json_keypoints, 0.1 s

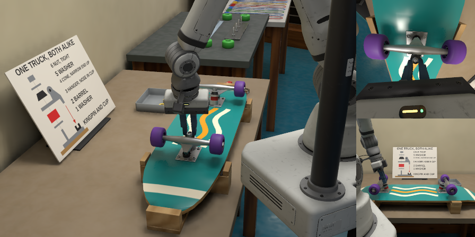R 301 273 959, 20 -16 -97, 52 85 -3, 13. Base. Camera -651 718 1489, 83 -36 -43, -41 -91 -3
{"arm": {"points": [277.1, 292.7, 1074.5, 292.8, 259.3, 959.2, 310.1, 287.4, 958.1]}, "base": [0.0, 0.0, 0.000]}

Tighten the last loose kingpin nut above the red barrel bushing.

{"arm": {"points": [275.5, 290.6, 1073.6, 286.6, 264.5, 956.1, 311.6, 278.2, 958.9]}, "base": [-0.1, 0.1, 0.000]}
